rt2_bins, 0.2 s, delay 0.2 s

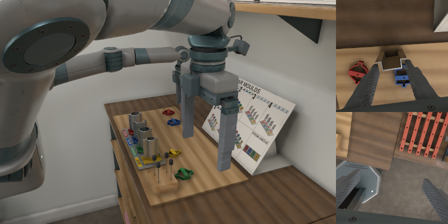R 455 -361 342, 0 0 -100, 0 -100 0, 128. L 795 394 100, 0 0 -100, 0 -100 0, 54. Base. Camera 187 -776 638, 38 83 -41, 91 -42 -2

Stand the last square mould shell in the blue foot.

0 128 128 128 128 128 128 0 128 128 128 128 128 128 148 128 128 128
